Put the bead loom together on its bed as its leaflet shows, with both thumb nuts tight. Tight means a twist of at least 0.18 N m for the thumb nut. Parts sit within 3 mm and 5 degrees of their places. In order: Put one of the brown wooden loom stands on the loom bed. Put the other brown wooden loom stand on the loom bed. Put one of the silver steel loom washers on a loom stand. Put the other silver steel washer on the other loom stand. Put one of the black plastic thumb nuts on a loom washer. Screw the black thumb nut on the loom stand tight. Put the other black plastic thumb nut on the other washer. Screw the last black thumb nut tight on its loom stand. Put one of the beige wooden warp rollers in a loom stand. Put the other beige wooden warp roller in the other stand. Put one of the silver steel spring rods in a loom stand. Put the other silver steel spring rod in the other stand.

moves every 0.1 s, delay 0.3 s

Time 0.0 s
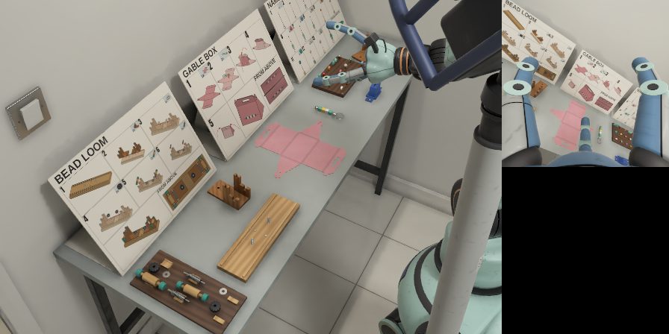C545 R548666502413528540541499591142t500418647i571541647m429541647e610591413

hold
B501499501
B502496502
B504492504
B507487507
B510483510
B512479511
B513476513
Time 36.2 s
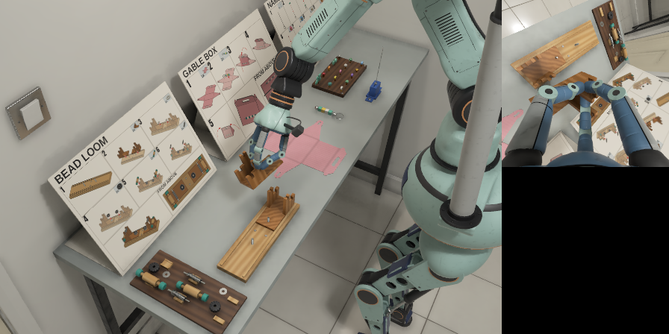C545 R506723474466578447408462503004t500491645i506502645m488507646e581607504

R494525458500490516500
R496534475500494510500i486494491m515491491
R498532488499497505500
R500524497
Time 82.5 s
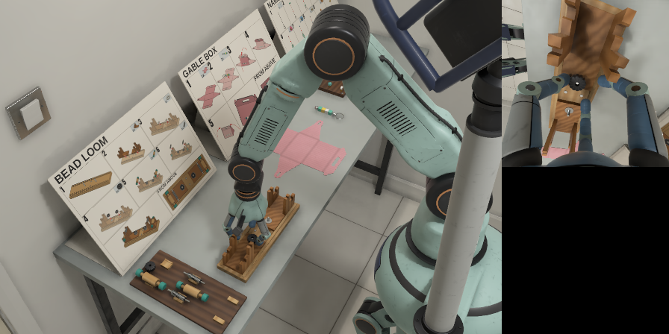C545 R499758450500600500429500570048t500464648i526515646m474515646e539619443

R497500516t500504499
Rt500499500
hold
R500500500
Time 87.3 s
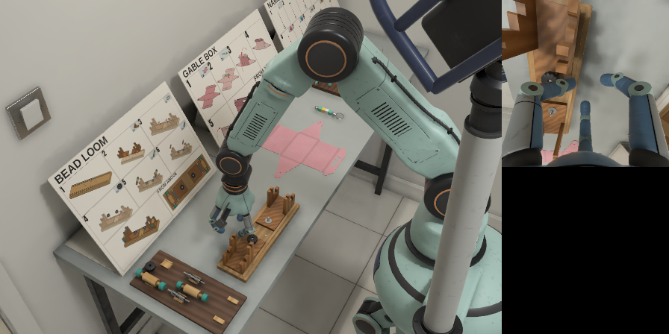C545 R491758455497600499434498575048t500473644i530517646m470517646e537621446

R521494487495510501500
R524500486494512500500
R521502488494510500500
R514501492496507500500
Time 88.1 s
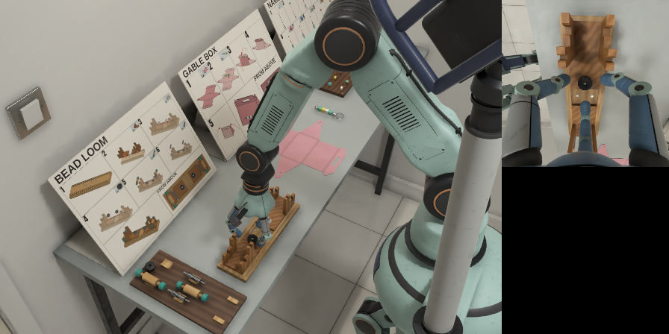C545 R503754448495599490449506586053t500466646i530517646m470517646e544615445

hold
R500502501499493500500
R499503501499486500500
R499504501500483501500
R499505501500483501500
R500508501499486500500
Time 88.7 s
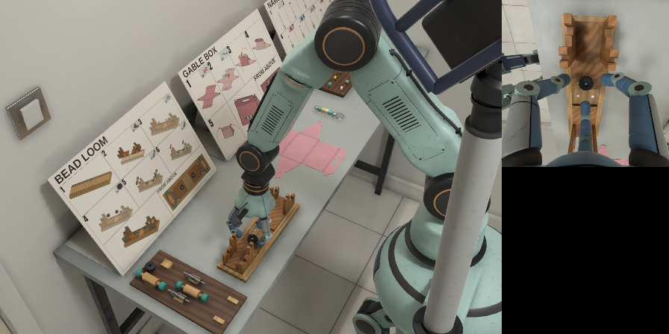C545 R503754448495599490446506584053t500466646i530517646m470517646e544615445

R500510501499489500500
R499507500500494500500
R499502500
hold
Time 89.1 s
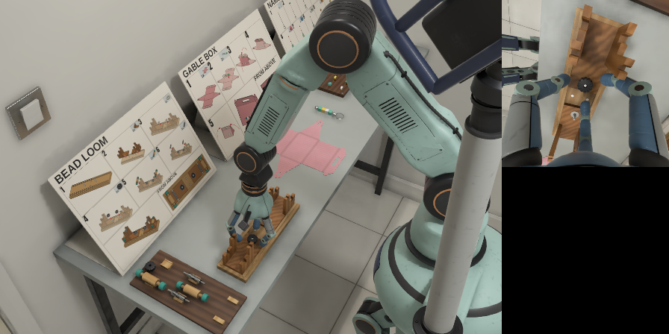C545 R503757448497599488427506568053t500466646i530517646m470517646e541617446

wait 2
Rt500504500i496498500m504498500
hold
Ri496498500m504498500
Rt500504500i496498500m504498500
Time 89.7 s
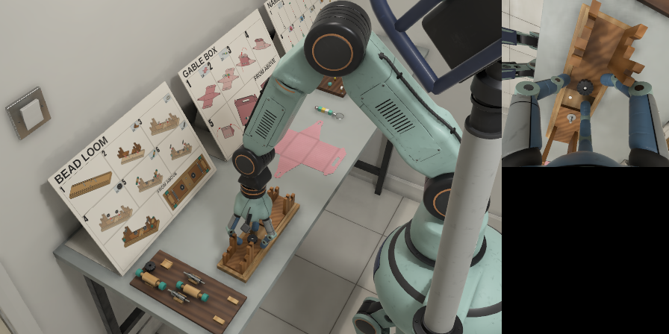C545 R502759448498599488424506564053t500466646i530517646m470517646e540619447

Rt500504500i496498500m504498500
Ri496497500m504498500
Rt500504500i496497500m504498500
Rt500504500i496497500m504498500
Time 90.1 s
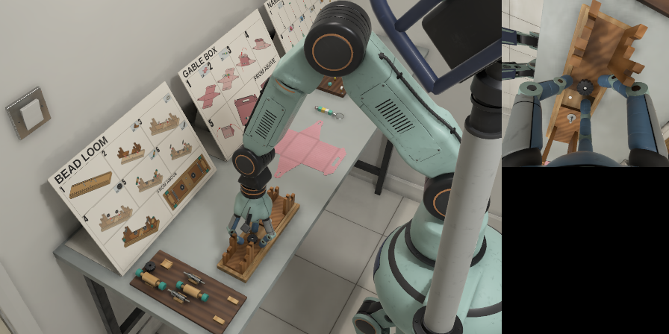C545 R502759448498599488424506564045t500470646i526515646m474515646e540619447

Ri496498500m504497500
Rt500504500i496498500m504497500
Rt500504500i496498500m504497500
Ri496498500m504498500
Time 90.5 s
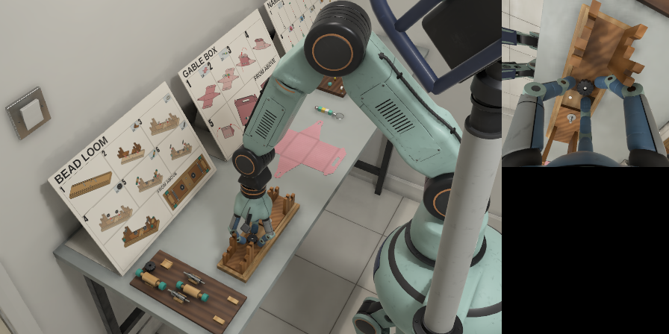C545 R502759448498599488424506564033t500475646i521512646m479513646e540619447

Rt500499500i501500500m504498500
Rt500504498i493496497m507496497
Rt500514494i482489490m518490490
Rt500518492i477487486m522488486
R501500499500504500500m522488486
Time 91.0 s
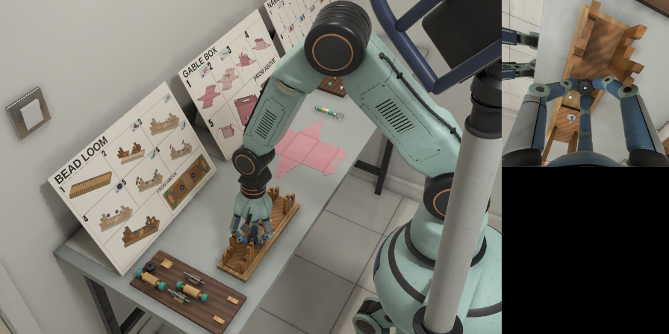C545 R502759448498599488424506564026t500478647i518511647m483510647e540618447

R501500499500512501500i479487487
R501500499500519501500t500517491i477485485m524485484
R501500499500525500500t500520489i474485482m526483481
R501500499499528500500i472486481
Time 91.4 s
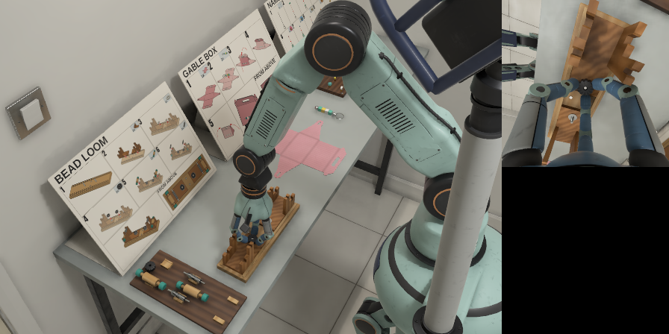C545 R503759448497599489427506568023t500480646i517510646m484510647e540618447

R501500499499530500500t500521488i468485478m521486484
R500499499500528500500t500521489i466487478m519485485
R500499499500523500500i466490479m517483486
R499499499500516500500t500520489i464491479m515481486
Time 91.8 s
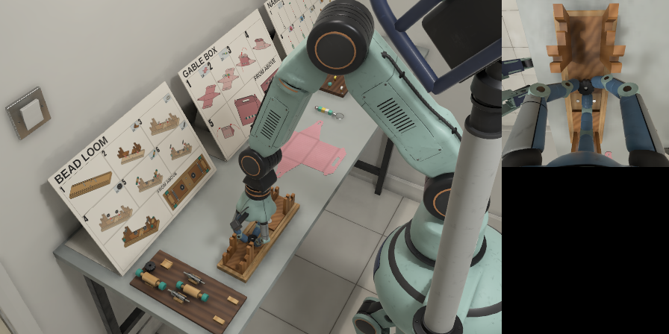C545 R503759448493599490457506590019t500481645i520507646m491509643e541618446

R500499500500508500500i464492478
Ri463493477m514478485
Ri464495478m514477485
hold
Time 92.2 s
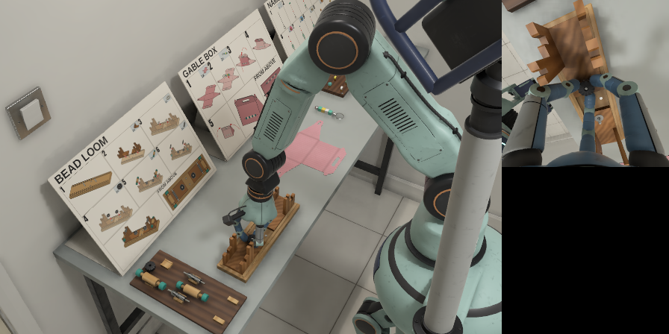C545 R503759448490599492484507599020t500482645i521504646m493513643e542617446

Rt501520489i463496478m514476485
hold
Rt501520489i462497478m513475485
hold
Rt501510495i479498491m508487493
Rt500501500i501498500m501500500
Rt500498500i504498500m499502500
Rt500497500i505499500m497502500
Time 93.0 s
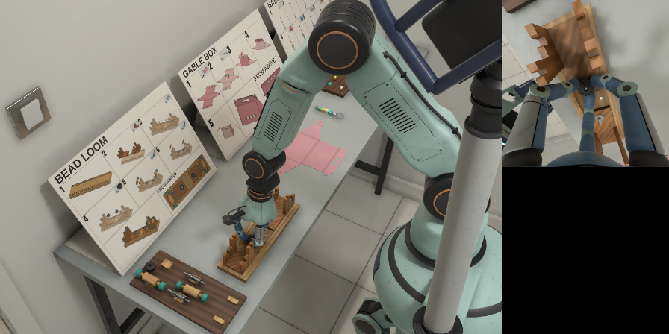C545 R503759448490599492484506599019t500482645i519507646m492512644e542617446

Ri503499499
hold
Ri502500500m495501501
R500500500t500499501i500503501m492500502
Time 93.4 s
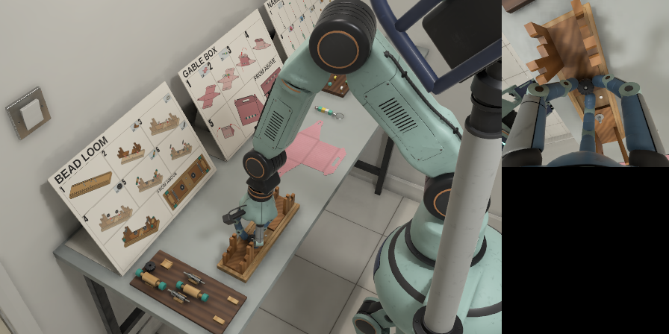C545 R503759448490599492485506599025t500479645i522508647m492514644e542617446

R499500500500490500500t500498501i499504500m491499502
R499499501500470500500t500498501i498504500m493499502
R498499502500456500500m495499501
R497500502500452500500t500499500i500502500
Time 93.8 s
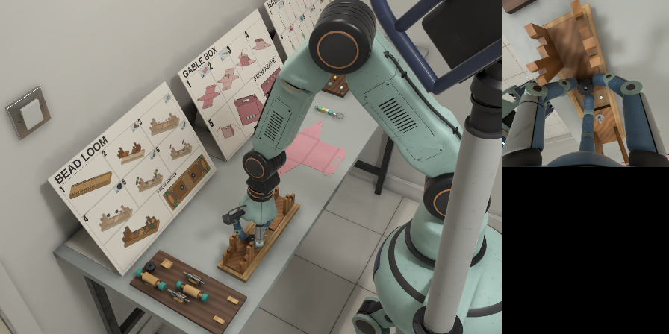C545 R503759448490599492485506599029t500477645i524508646m487514644e542617446

R498501501500463500500i500501500
R499501500500482500500t500499500
hold
Rm499500500
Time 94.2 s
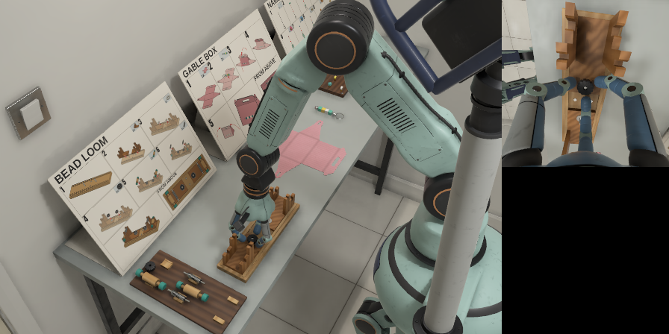C545 R503758448496599489435506575033t500475646i522512646m479513646e541618447

hold
Rt500504500i496498500m503497500
hold
Rt500504500i496498500
Rt500504500i496498500m504498500
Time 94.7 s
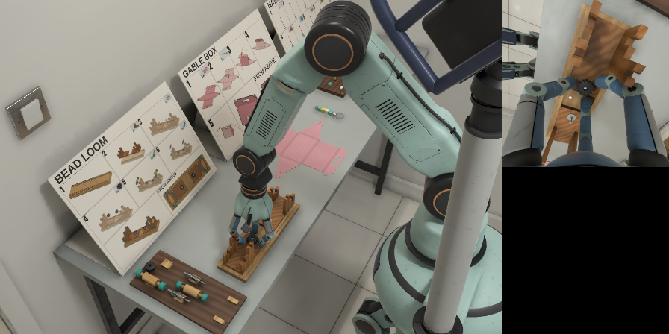C545 R503759448498599488423506564035t500475646i522512646m478513646e540618447

Rt500499500i498499500m504498500
Rt500499500i500501500m504498500
Rt500505498i494496497m505497497
Rt500515494i482490490m517491490
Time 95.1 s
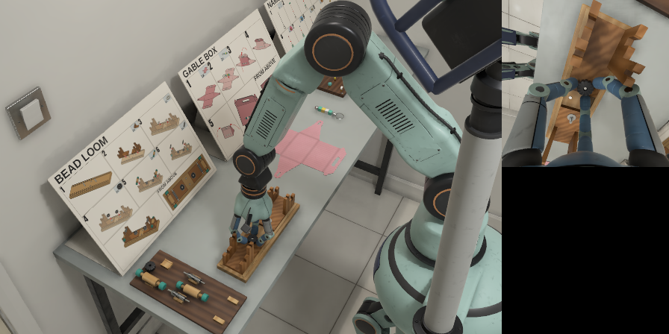C545 R503759448498599488424506564026t500479647i519511647m482510647e540618447

R500500500t500519491i477487486m522488486
Rt500517492i478487487
R500500500499504500500
R501499500499511500500
R501499499500519500500
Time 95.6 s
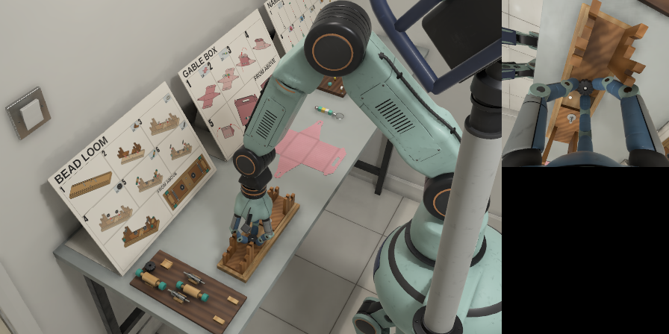C545 R503759448498599488424506564023t500480646i517510646m483509646e540619447

R501500499500525500500
R501500499500529500500t500518491i475488485m515491490
R501499499500530500500t500519490i472487482m517488488
R500499499500527500500t500522488i467488479m518485486
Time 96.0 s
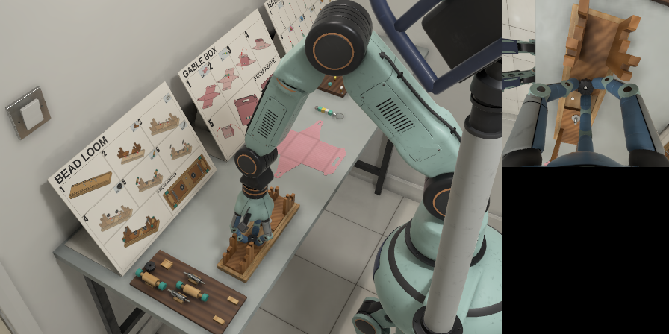C545 R503759448496599489435506576019t500481646i518509646m488507644e541618447

R500499499500523500500i465489478m517482486
R500499500501516500500m516480486
Ri465492479
R500499500500502501500i464494479m515477486
